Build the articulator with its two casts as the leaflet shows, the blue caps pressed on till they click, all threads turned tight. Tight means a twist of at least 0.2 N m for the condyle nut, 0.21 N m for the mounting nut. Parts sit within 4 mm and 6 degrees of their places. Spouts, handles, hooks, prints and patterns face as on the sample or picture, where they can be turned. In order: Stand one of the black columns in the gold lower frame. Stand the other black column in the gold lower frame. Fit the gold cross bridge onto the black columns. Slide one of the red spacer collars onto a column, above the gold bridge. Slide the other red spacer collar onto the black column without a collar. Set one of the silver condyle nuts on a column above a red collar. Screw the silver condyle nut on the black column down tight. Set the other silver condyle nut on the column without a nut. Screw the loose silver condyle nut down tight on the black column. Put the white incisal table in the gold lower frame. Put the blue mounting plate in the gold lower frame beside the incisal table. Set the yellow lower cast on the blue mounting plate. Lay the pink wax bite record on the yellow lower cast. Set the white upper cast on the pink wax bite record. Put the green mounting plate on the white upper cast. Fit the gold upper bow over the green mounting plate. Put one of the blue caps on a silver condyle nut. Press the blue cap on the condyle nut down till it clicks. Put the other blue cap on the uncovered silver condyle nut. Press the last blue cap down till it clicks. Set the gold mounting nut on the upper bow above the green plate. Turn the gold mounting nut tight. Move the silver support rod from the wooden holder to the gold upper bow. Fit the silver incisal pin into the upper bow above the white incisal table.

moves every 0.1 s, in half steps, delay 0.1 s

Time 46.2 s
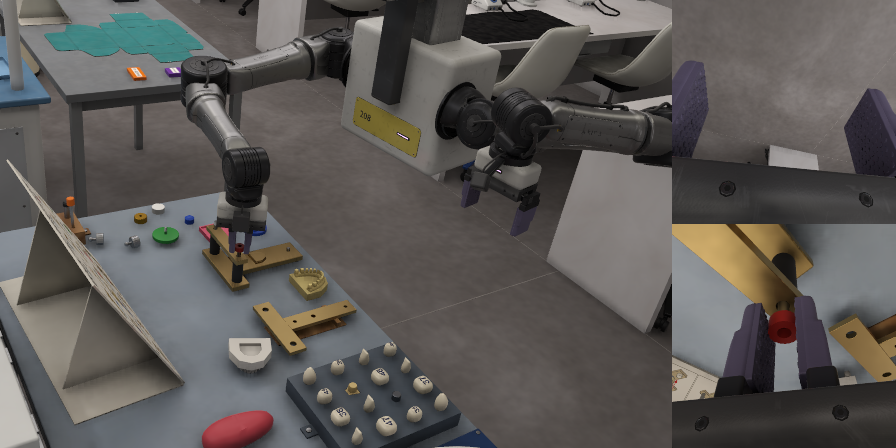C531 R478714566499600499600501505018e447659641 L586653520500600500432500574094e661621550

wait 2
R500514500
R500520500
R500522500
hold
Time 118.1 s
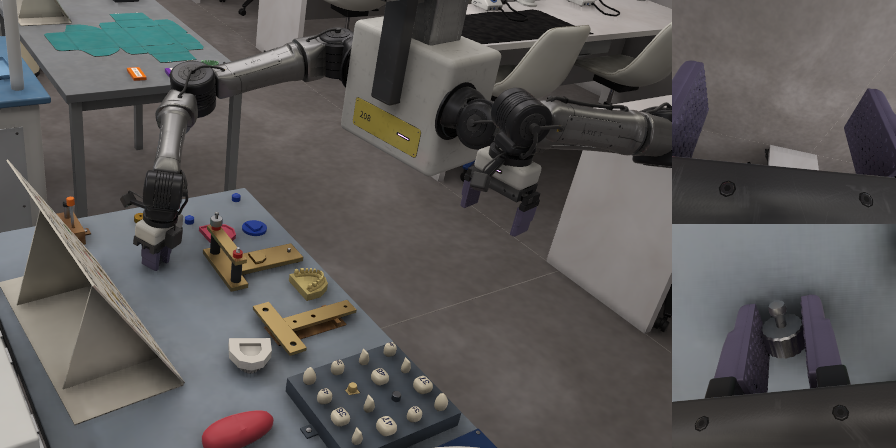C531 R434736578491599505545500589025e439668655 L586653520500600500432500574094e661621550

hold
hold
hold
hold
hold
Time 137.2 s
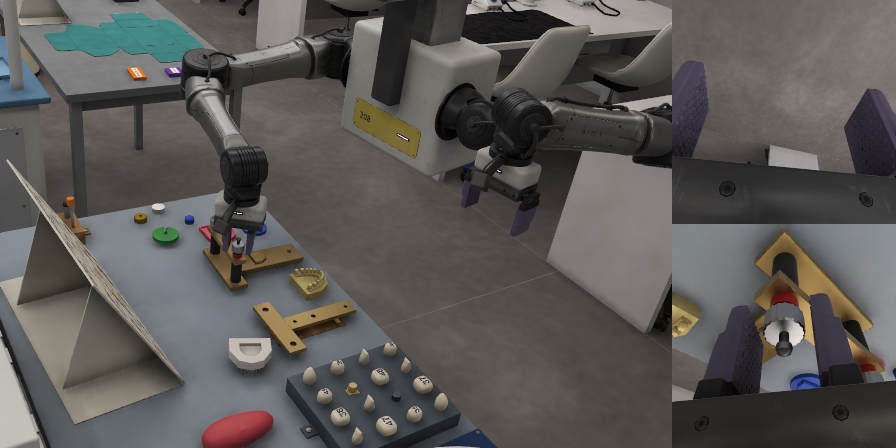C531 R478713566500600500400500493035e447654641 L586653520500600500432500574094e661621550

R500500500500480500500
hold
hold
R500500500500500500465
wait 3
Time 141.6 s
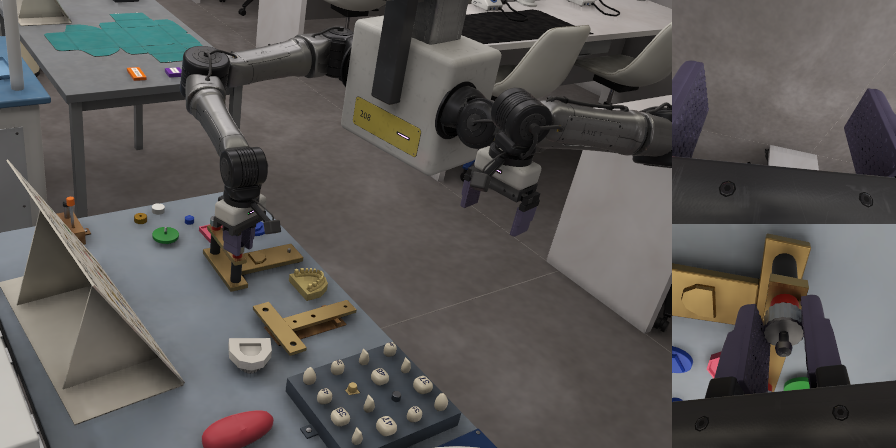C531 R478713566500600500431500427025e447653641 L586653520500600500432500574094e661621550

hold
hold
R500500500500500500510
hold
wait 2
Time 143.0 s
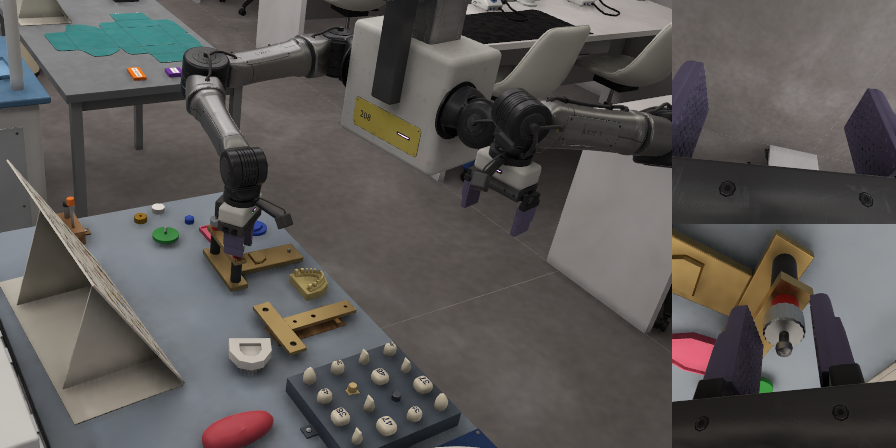C531 R478713566500600500479500402035e447653641 L586653520500600500432500574094e661621550

R500500500500390500500
R500500500500390500500
R500500500500390500500
R500500500498390500500
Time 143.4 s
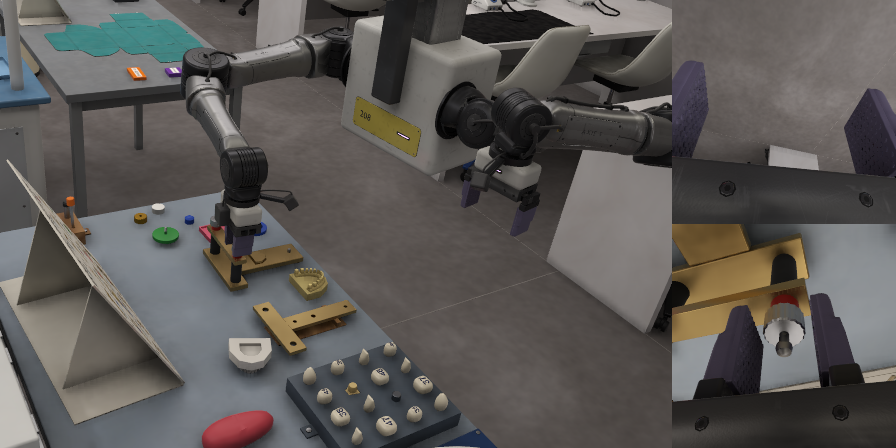C531 R478713566500600501554501416035e447654641 L586653520500600500432500574094e661621550

R500500500498390500500
R500500500500390500500
R500500500500390500500
R500500500500390500500
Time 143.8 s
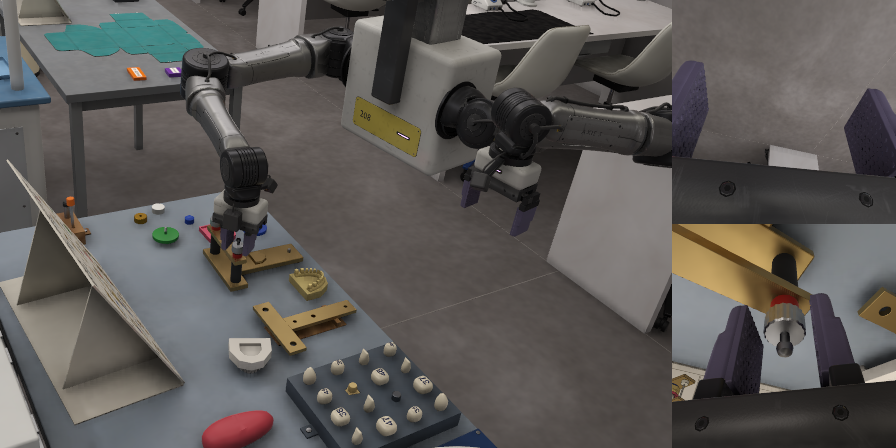C531 R478713566500600500599500488035e447654641 L586653520500600500432500574094e661621550

R500500500500390500500
R500500500500390500500
R500500500500390500500
R500500500500390500500
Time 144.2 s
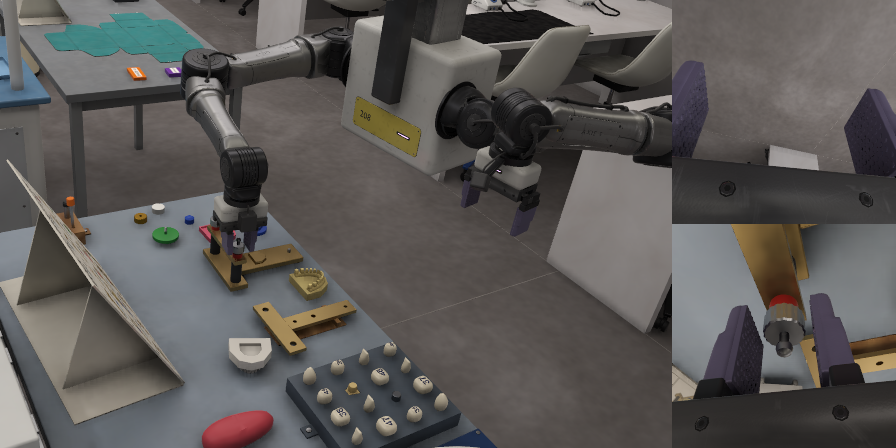C531 R477713566500600500585500553035e447654641 L586653520500600500432500574094e661621550

R500500500500390500500e500494500
R500500500500390500500
R500500500500390500500
R500500500500390500500
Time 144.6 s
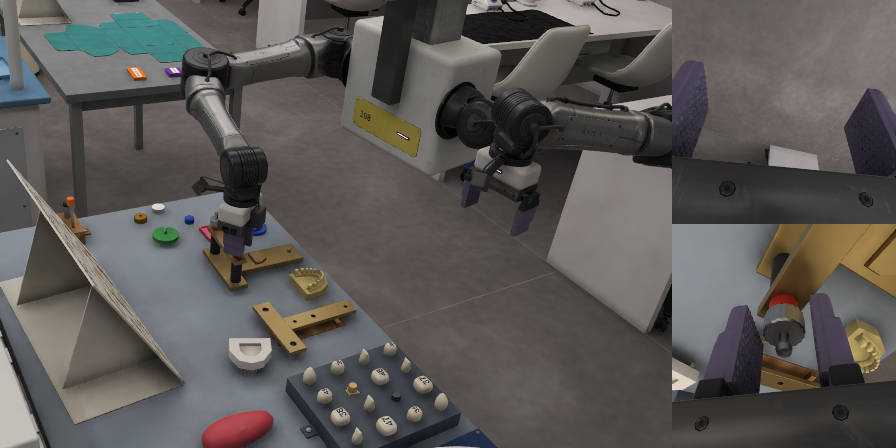C531 R477713566500600500522500597035e447654641 L586653520500600500432500574094e661621550

R500500500500390500500
R500500500500390500500
R500500500500390500500
R500500500500392500500
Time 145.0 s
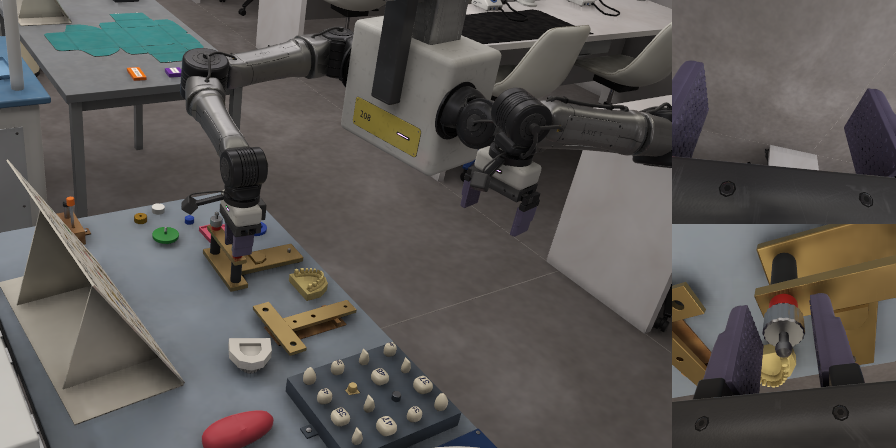C531 R478713566500600500447500585035e447654641 L586653520500600500432500574094e661621550

R500500500500392500500
R500500500500390500500
R500500500498396500500
R500500500498406500500
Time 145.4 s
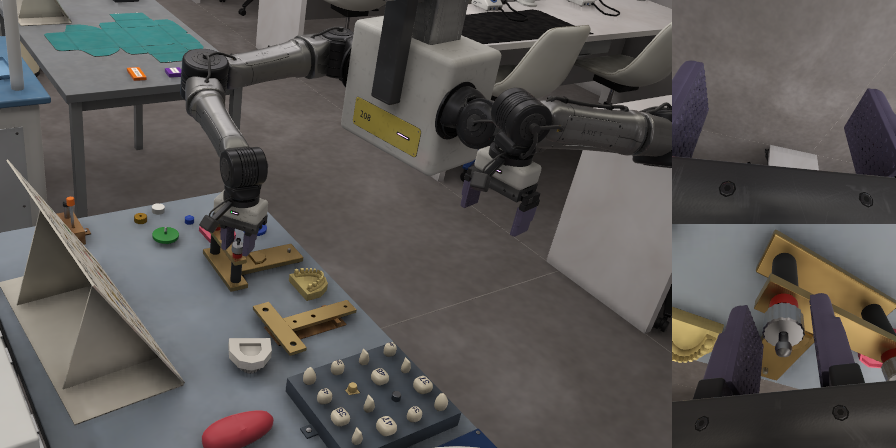C531 R478713566500600500401500515035e447654641 L586653520500600500432500574094e661621550

R500500500500432500500
R500500500500466500500
R502500500500490500500
hold
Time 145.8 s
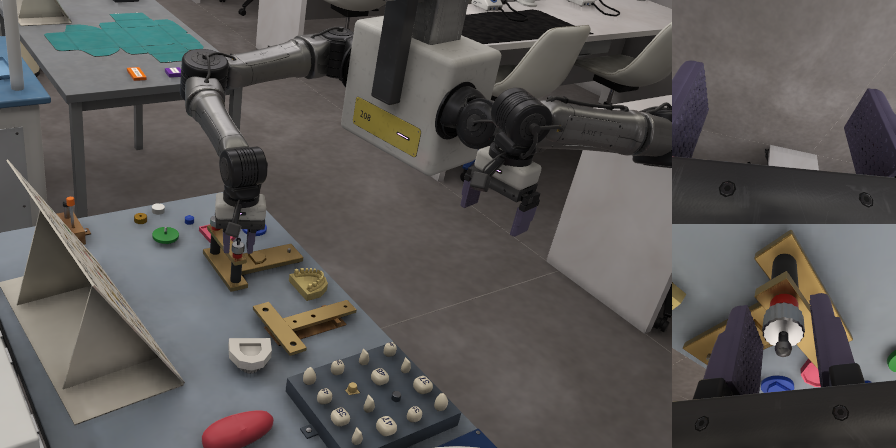C531 R478713566500600500401500484035e447655641 L586653520500600500432500574094e661621550

hold
R500500500500500500465
hold
hold
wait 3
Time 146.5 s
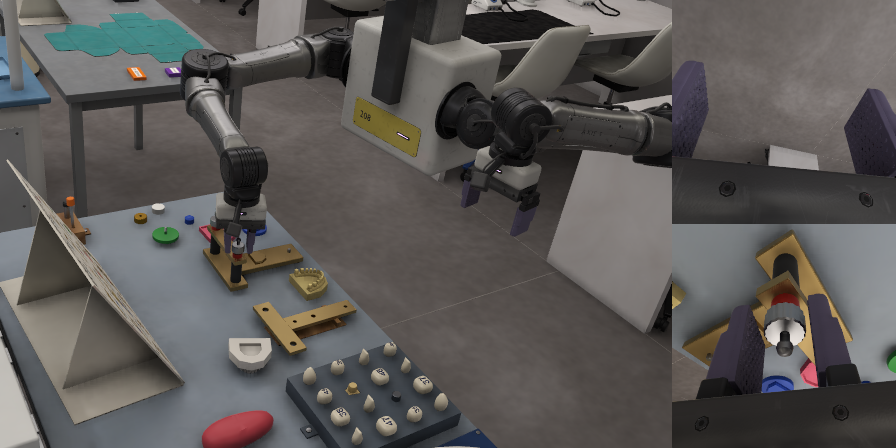C531 R478713566500600500401500484028e447655641 L586653520500600500432500574094e661621550

R500500500
hold
R500500500500518500500
R500500500500550500500
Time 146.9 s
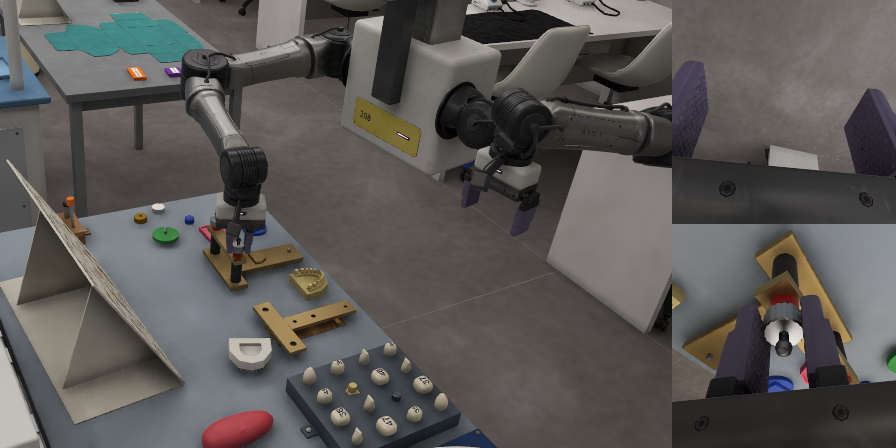C531 R478713566500600500401500485025e447655641 L586653520500600500432500574094e661621550

R500500500500578500500
R500502500500596500500e500494500
R500502500500606500500
R500502500500610500500
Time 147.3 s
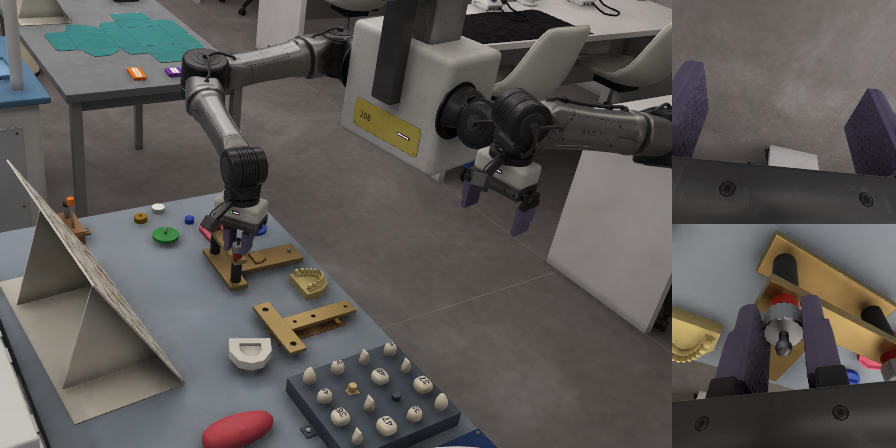C531 R478713566500600499409500540024e447654641 L586653520500600500432500574094e661621550

R500502500500612498500
R500502500500612498500
R500502500500610500500
R500502500500610500500
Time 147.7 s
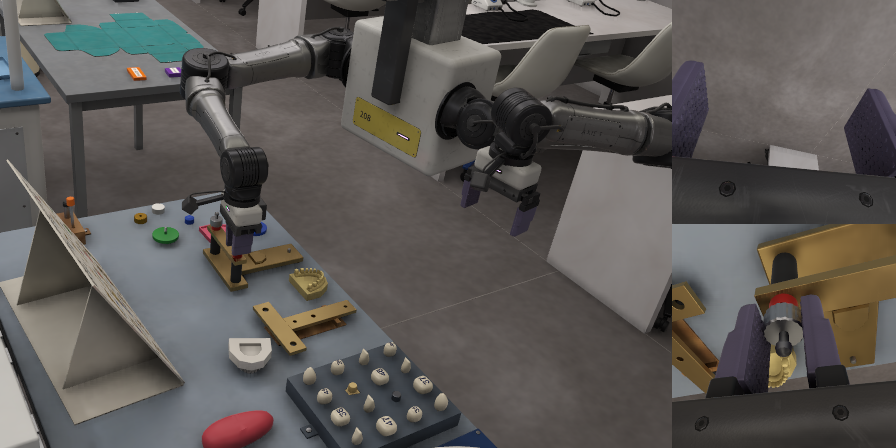C531 R478713566500600500464500593024e447654641 L586653520500600500432500574094e661621550

R498502500500610498500
R498502500500610498500
R498502500500610500500e500494500
R498502500500610500500
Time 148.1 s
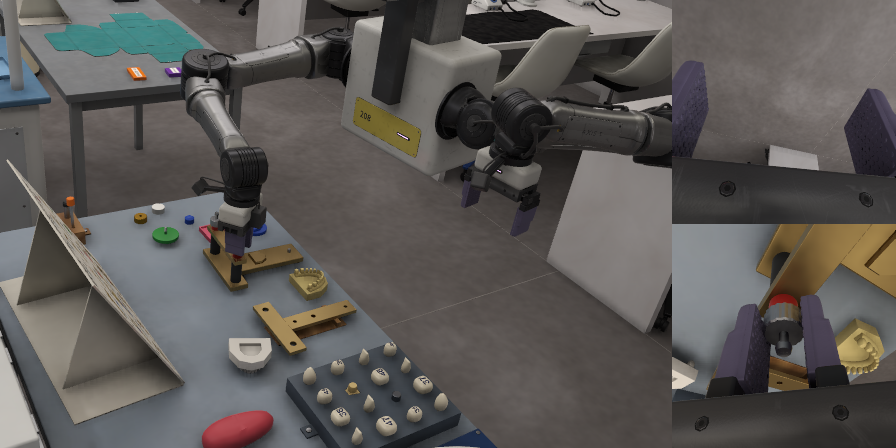C531 R478713566500600500540500591024e447654641 L586653520500600500432500574094e661621550

R500502500500610500500
R500502500502610500500
R500502500502610500500
R500502502500610500500
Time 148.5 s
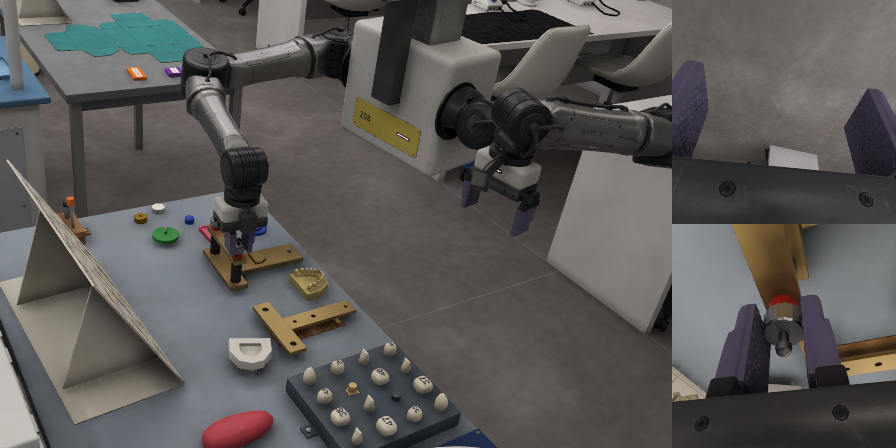C531 R478713566500600500593500536024e447654641 L586653520500600500432500574094e661621550

R500502502500610500500
R500502502500610500500
R500502502500610498500
R500502502500610498500
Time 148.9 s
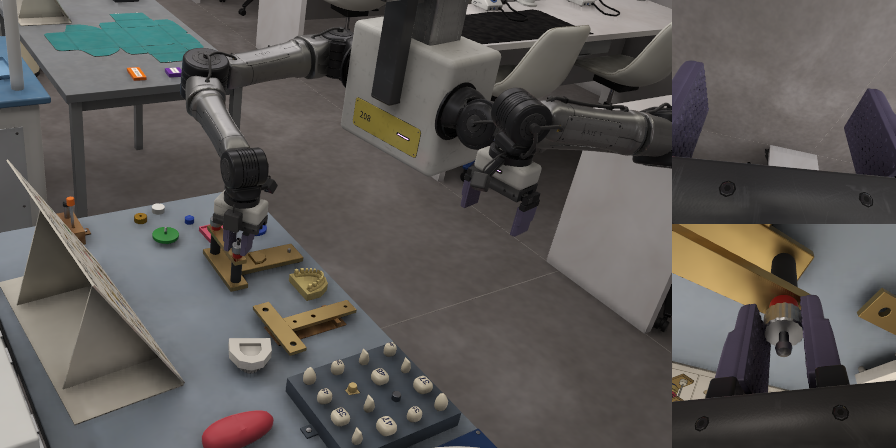C531 R478713566499600500592501460024e447654641 L586653520500600500432500574094e661621550

R500502500500610500500
R500502500500610500500e500494500
R500502500500610500500
R500502500500610500500
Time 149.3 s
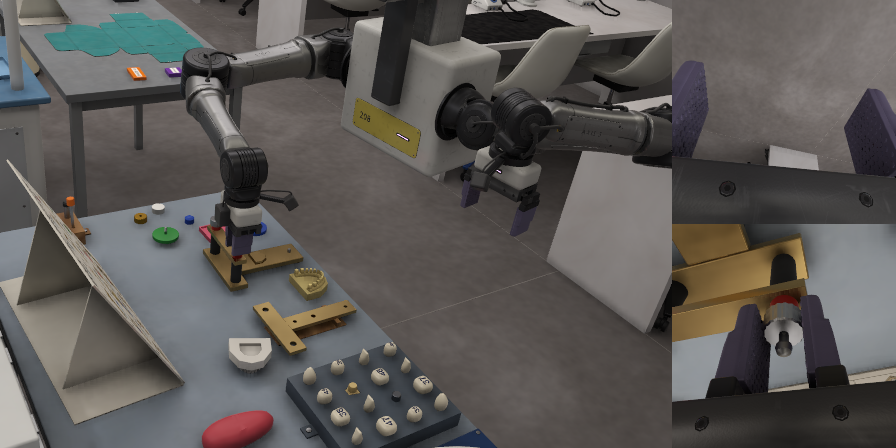C531 R478713566500600500537500407024e447654641 L586653520500600500432500574094e661621550

R500502500500612500500
R500502500500610500500
R500502500500604500500
R500502500500594500500
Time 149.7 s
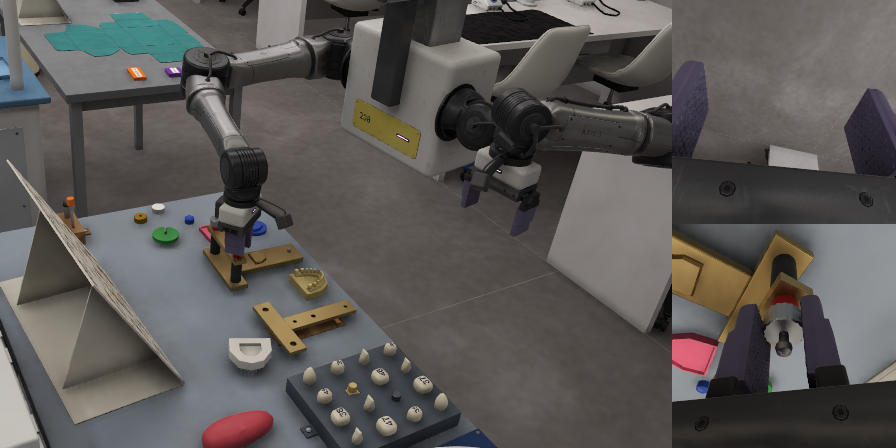C531 R478713566500600500453500411024e447653641 L586653520500600500432500574094e661621550

R500502500500568500500
R500502500500534500500
hold
hold
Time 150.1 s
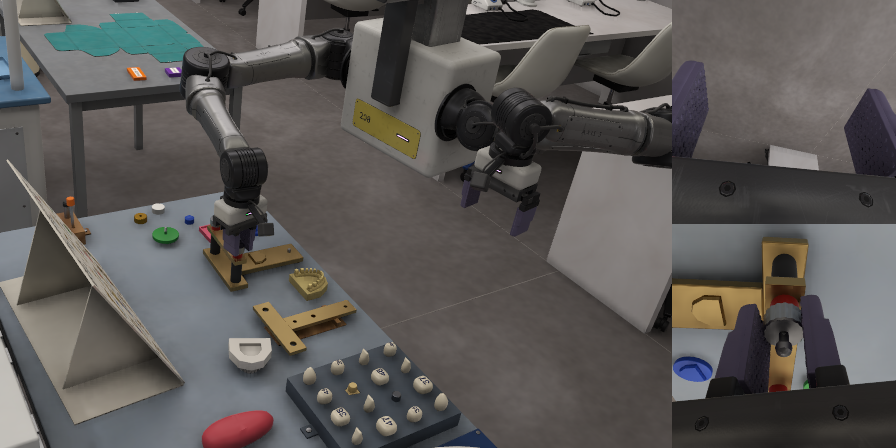C531 R478713566500600500428500430024e447653641 L586653520500600500432500574094e661621550

R500502500500500500511
hold
hold
hold
R500498500500494500500
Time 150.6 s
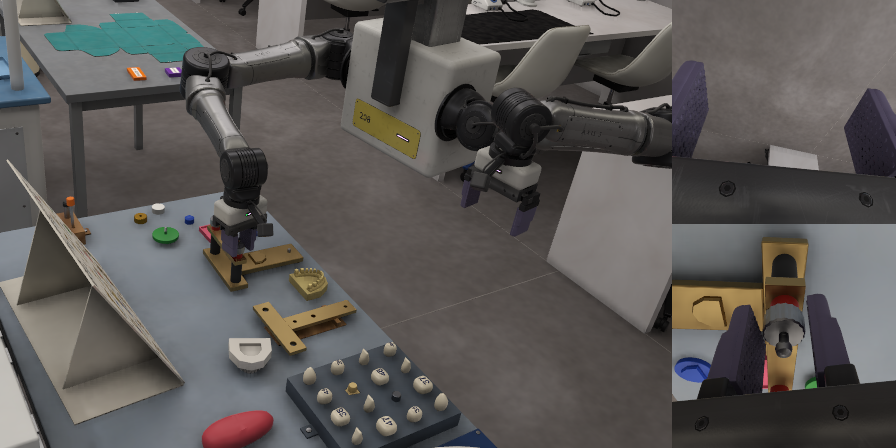C531 R477714566500600500428500431035e447653641 L586653520500600500432500574094e661621550

R500498500500466500500
R500500500500434500500
R500500500500410500500
R500500500500398500500
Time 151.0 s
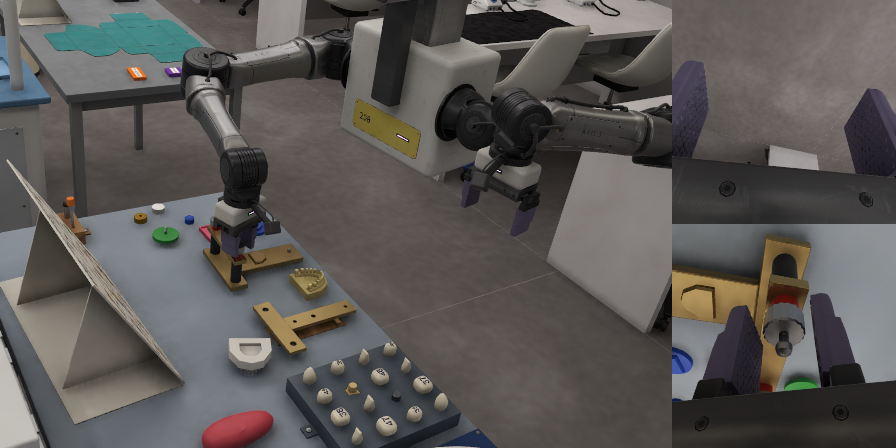C531 R478713566500600500446500416035e447654641 L586653520500600500432500574094e661621550

R500500500500392500500
R500500500500390500500
R500500500500390500500
R500500500500390500500e500494500
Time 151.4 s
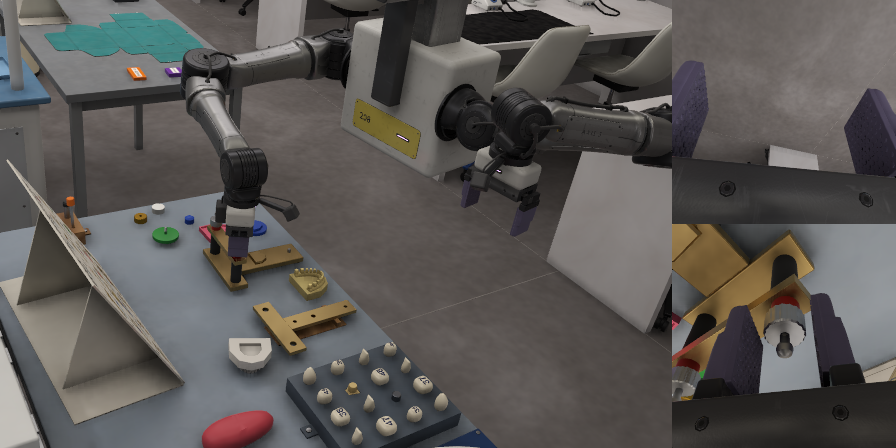C531 R478713566500600501527501404035e447654641 L586653520500600500432500574094e661621550

R500500500500390500500
R500500500500390500500
R500500500500390500500
R500500500500390500500
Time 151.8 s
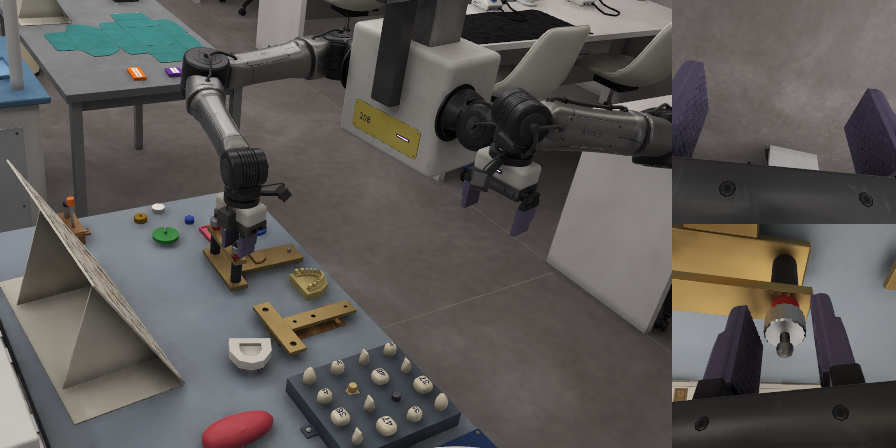C531 R478713566500600501582501442035e447653641 L586653520500600500432500574094e661621550

R500500500500390500500
R500500500500390500500
R500500500500390500500
R500500500500390500500
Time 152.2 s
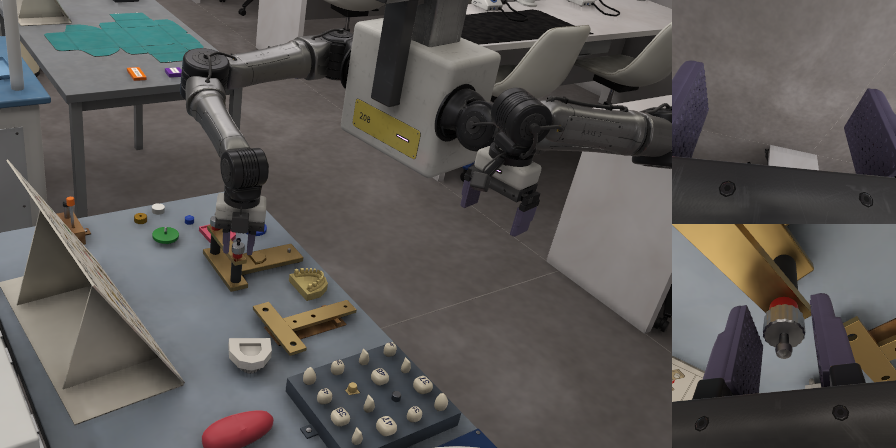C531 R478713566499600500596501527035e447654641 L586653520500600500432500574094e661621550

R500500500500390500500
R500500500500390500500e500496500
R500500500500390500500
R500500498500390500500
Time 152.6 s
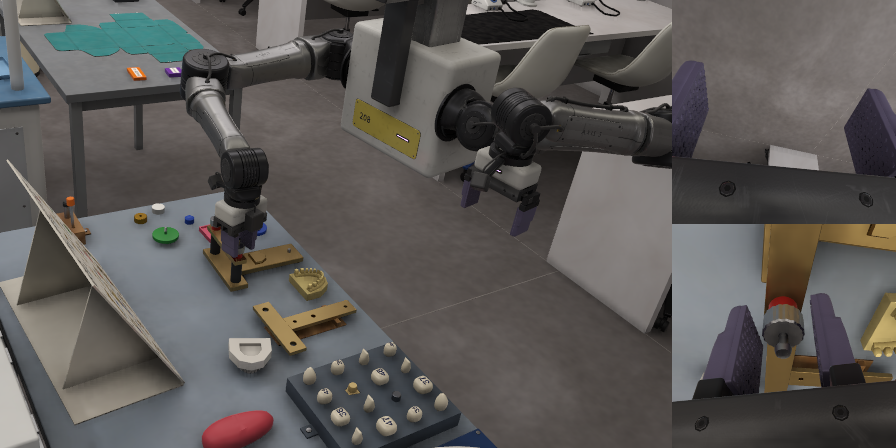C531 R478713566499600500558500582035e447654641 L586653520500600500432500574094e661621550

R500502500500390500500
R500500500500390500500
R500500500500390500500
R500500500500390500500
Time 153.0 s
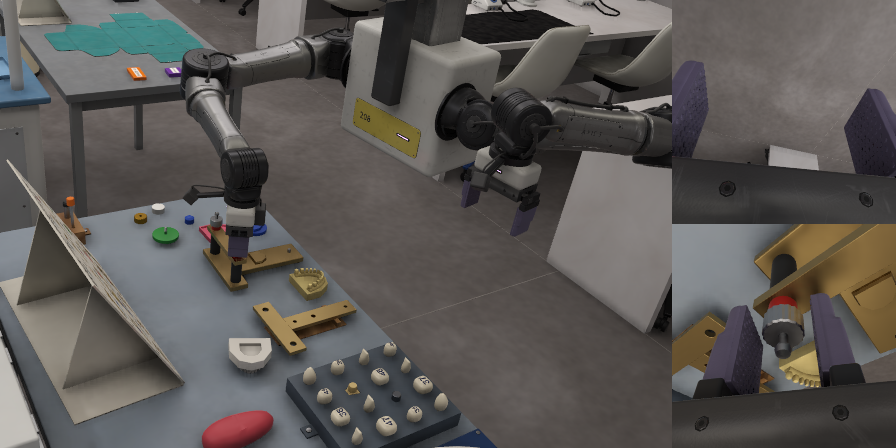C531 R478714566500600500483500599035e447654641 L586653520500600500432500574094e661621550

R500500500500390500500
R500500500500390500500
R500500500500390500500
R500500500500392500500
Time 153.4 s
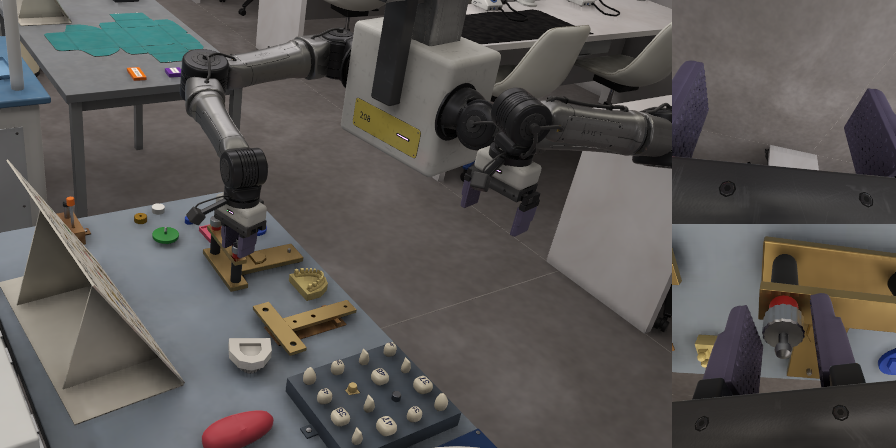C531 R478714566500600500419500558035e447655641 L586653520500600500432500574094e661621550

R500500500500402500500
R500500500500416500500
R500500500500448500500e502492496
hold
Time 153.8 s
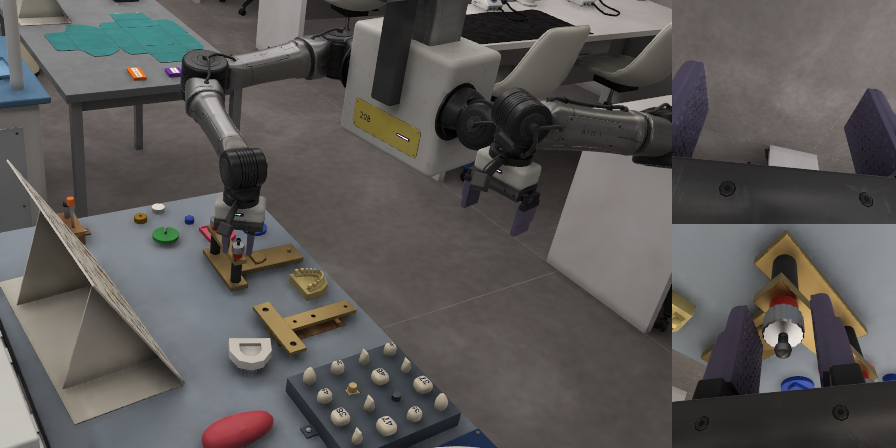C531 R478713566501600500400501493035e447655641 L586653520500600500432500574094e661621550

hold
hold
R500500500500500500465
hold
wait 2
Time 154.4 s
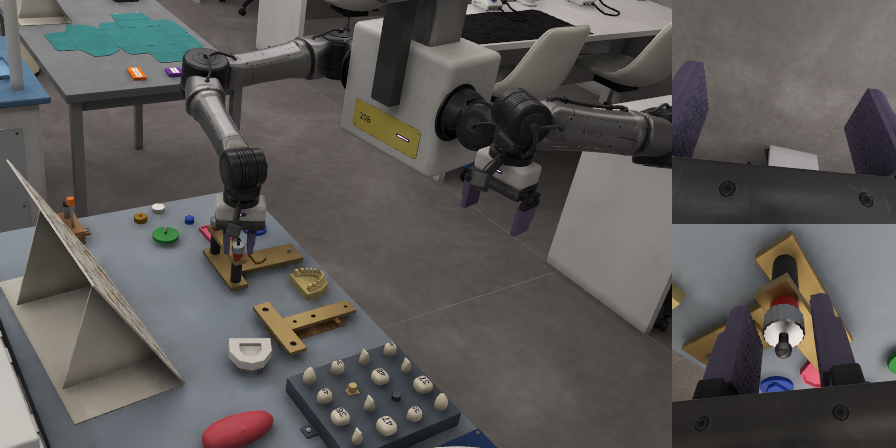C531 R478713566501600500401501484035e447654641 L586653520500600500432500574094e661621550

hold
hold
hold
hold
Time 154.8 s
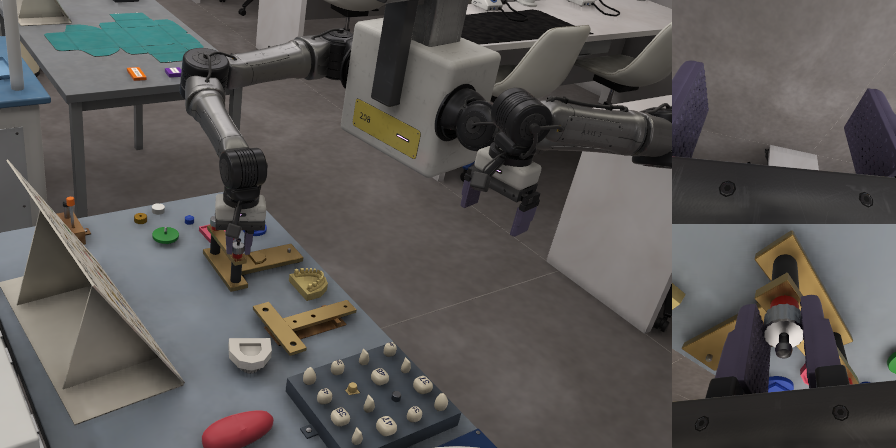C531 R478713566501600500401501484024e447654641 L586653520500600500432500574094e661621550

R500500500500506500500
R500500500500532500500
R500500500500564500500
R500500500500590500500
R500500500500604500500
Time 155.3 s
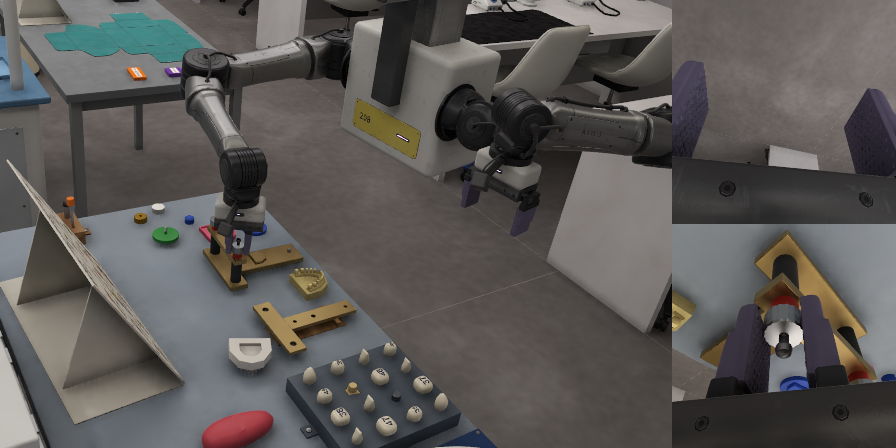C531 R478713566501600500400501506024e447654641 L586653520500600500432500574094e661621550

R500500500500608500500
R500500500500610500500
R500500500500610500500
R500500500500610500500
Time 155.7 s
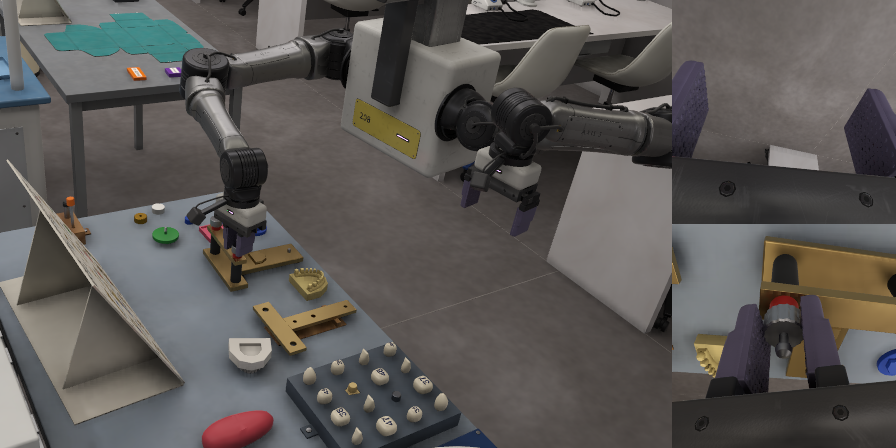C531 R478714566500600499431500572024e447654641 L586653520500600500432500574094e661621550

R500500500500610500500
R500500500500610500500e502490496
R500500500500610498500
R500500500500610498500
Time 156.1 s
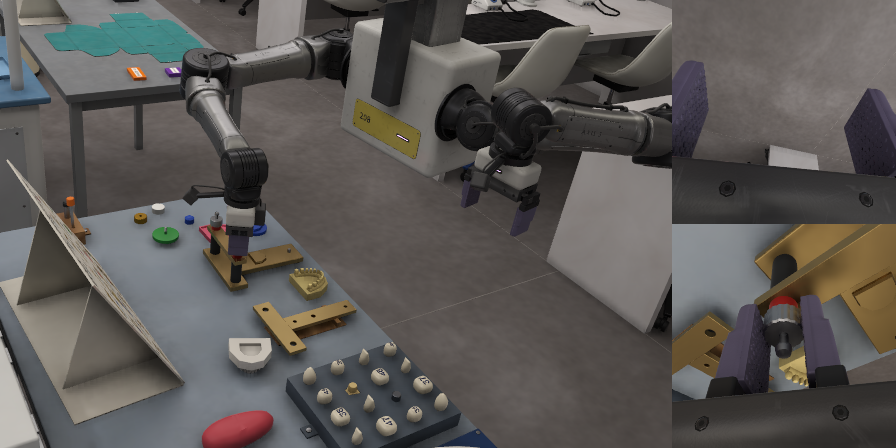C531 R478714566500600499502501600024e447653641 L586653520500600500432500574094e661621550

R500500500500610500500
R500500500502610500500
R500500500502610500500
R500500500500610498500
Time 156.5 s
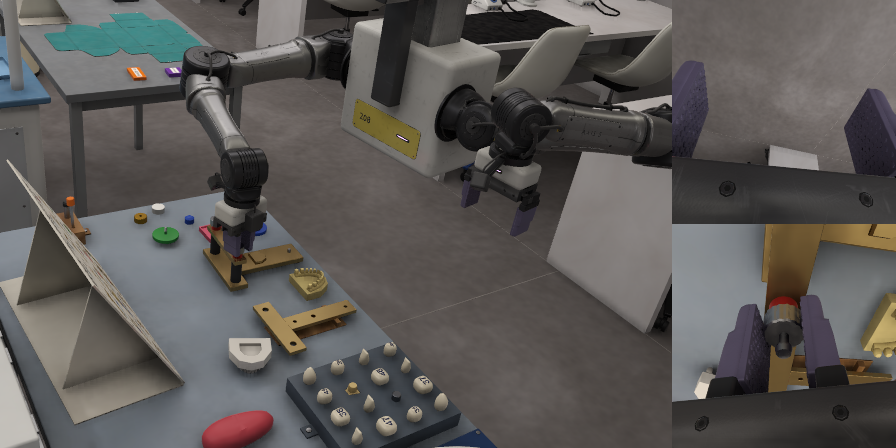C531 R478714566499600500572501569024e447653641 L586653520500600500432500574094e661621550

R500500500500610498500
R500500500500610498500
R500500500500610498500
R500500500500610498500
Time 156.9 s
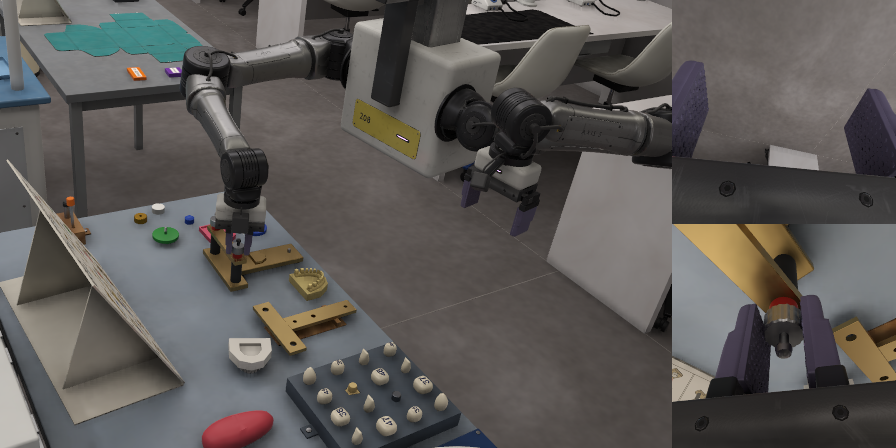C531 R478714566499600500600501499024e447653640 L586653520500600500432500574094e661621550

R500500500500612498500
R500500500500612498500
R500500500500610500500e500492502
R500500500500610500500
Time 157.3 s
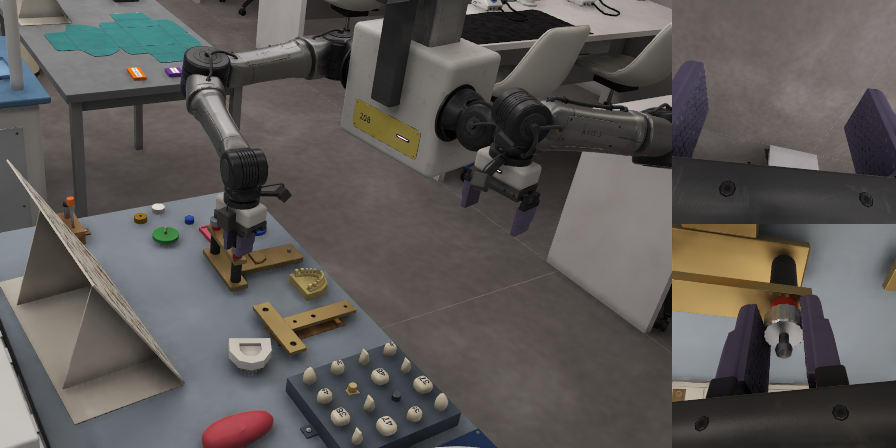C531 R478714566500600500570500428024e447653640 L586653520500600500432500574094e661621550

R500500500500610500500
R500500500500610500500
R500500500500610500500
R500500500500608500500
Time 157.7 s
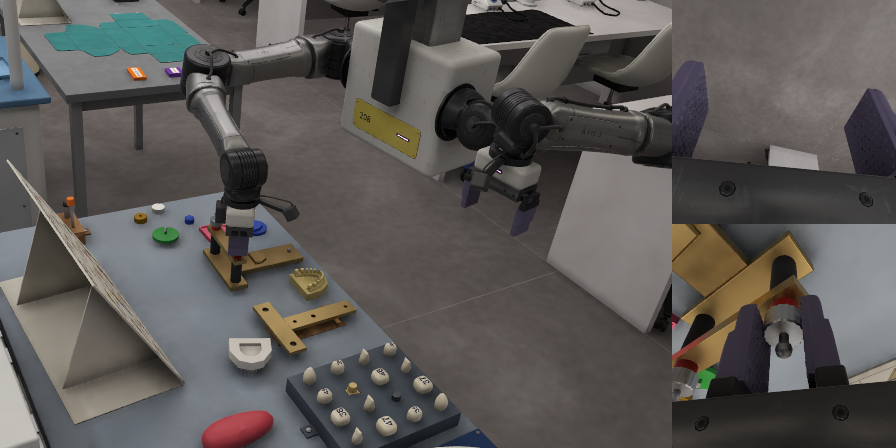C531 R478714566500600500499500400024e448652640 L586653520500600500432500574094e661621550

R500500500500600500500
R500500500500584500500
R500500500500552500500
hold
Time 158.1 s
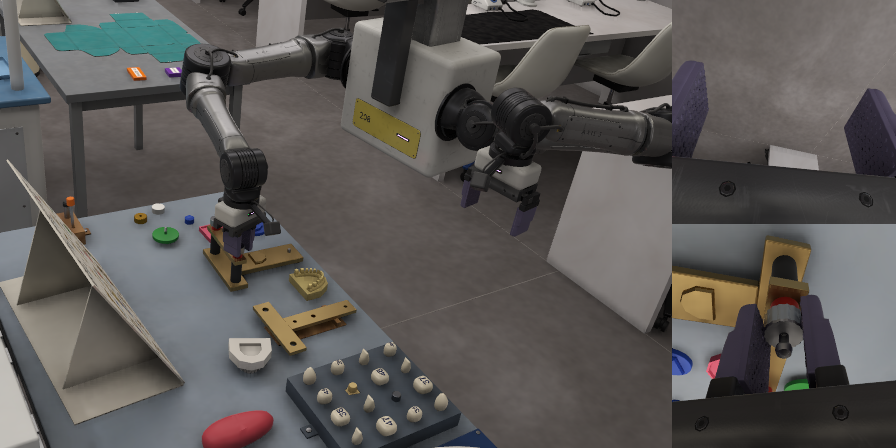C531 R478714566500600500435500424024e448651640 L586653520500600500432500574094e661621550

hold
hold
R500500500500500500511
hold
hold
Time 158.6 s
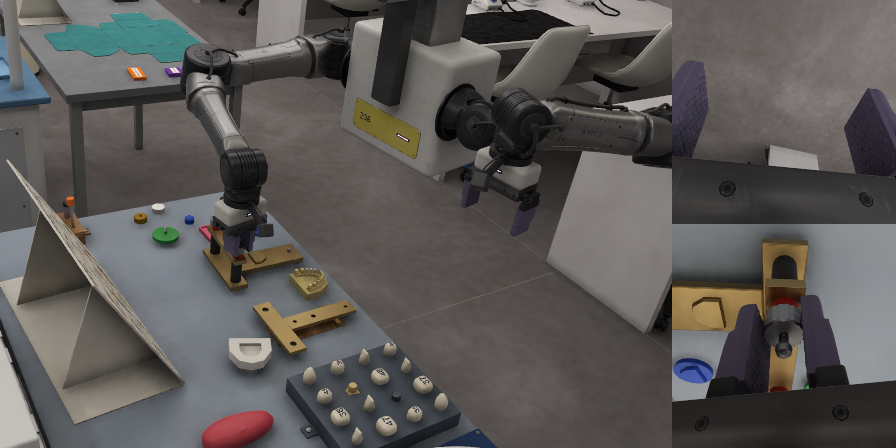C531 R478714566500600500428500430025e448651640 L586653520500600500432500574094e661621550

hold
hold
hold
R500500500500480500500
R500500500500448500500
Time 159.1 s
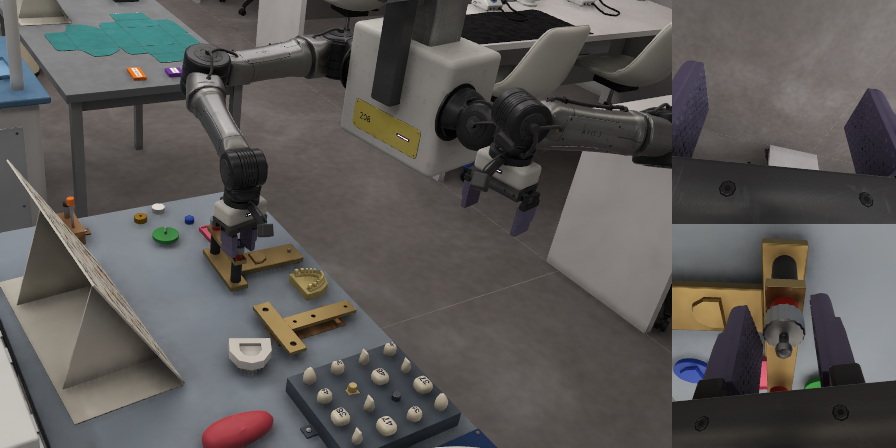C531 R478714566500600500428500430035e448651640 L586653520500600500432500574094e661621550

R500500500500418500500
R500500500500398500500e502496498
R500500500500386500500
R500500500500382500500
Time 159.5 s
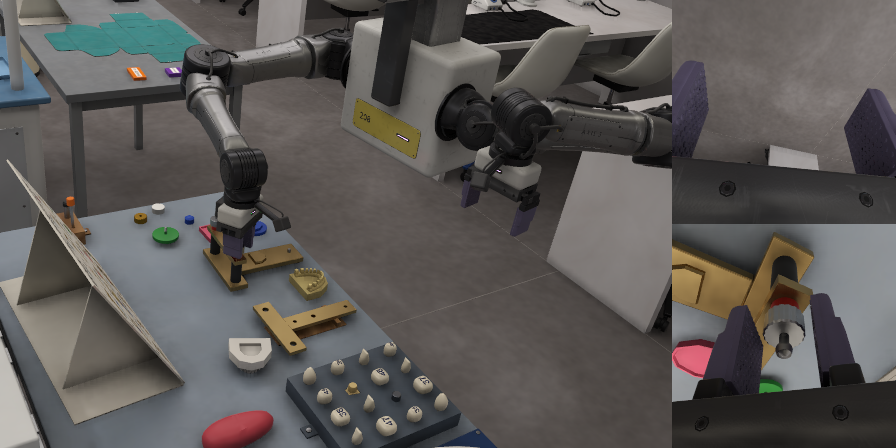C531 R478714566500600500472500404035e448652640 L586653520500600500432500574094e661621550

R500500500500382500500
R500500500500384500500
R500498500500384500500
R500500500500384500500
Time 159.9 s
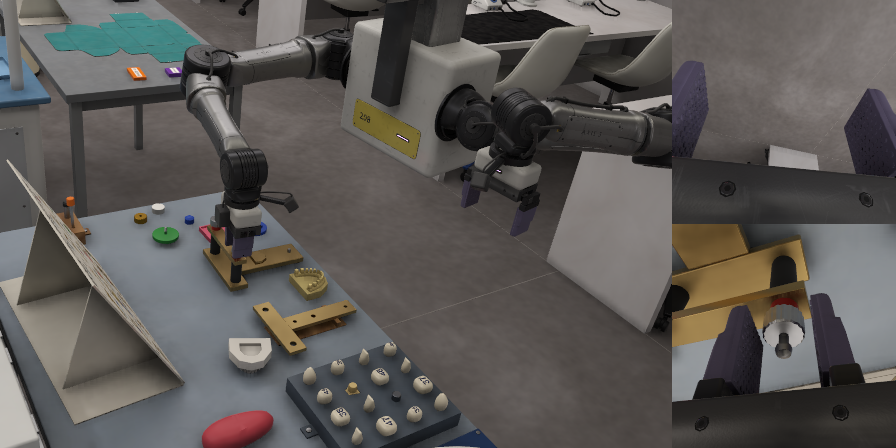C531 R478714566500600501552501415035e448652640 L586653520500600500432500574094e661621550

R500500500498382500500
R500500500498382500500
R500500500500382500500
R500500500500384500500
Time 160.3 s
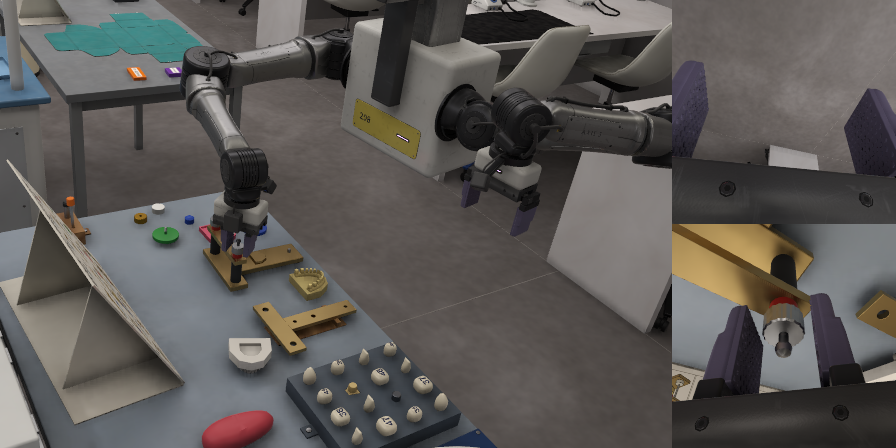C531 R478714566500600500598500481035e447653641 L586653520500600500432500574094e661621550

R500500500500384500500
R500500500500384500500
R500500500500382500500
R500500500500382500500
